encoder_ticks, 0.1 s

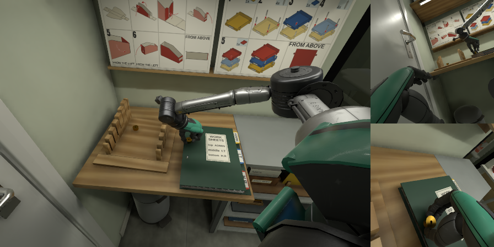R joints 89 58 -107 98 -121 97 -38, 459 -379 864, 1 0 -100, -11 -99 0, 16, tips 13 29 124, 24 60 126, 5 60 124, -10 41 57, -22 41 51. L joints -48 14 15 105 134 -62 -110, 218 199 780, 44 -68 -59, -62 25 -75, 96, tips 15 12 123, 21 -106 124, 4 -106 125, -13 -107 122, -28 -104 102. Torso joints 290. Base. Head -38 36. Camera 103 -54 1355, 59 -49 -64, -61 -79 5
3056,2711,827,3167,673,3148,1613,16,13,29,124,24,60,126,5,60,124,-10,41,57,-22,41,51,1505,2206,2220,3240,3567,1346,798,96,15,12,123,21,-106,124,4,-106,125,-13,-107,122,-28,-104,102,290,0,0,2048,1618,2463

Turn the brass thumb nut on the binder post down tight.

3014,2634,896,3001,833,3246,1821,1,20,51,117,22,48,121,5,53,121,-10,41,57,-22,42,51,1505,2206,2220,3240,3567,1345,798,96,15,12,123,21,-106,124,4,-106,125,-13,-107,122,-28,-104,102,290,0,0,2048,1619,2463
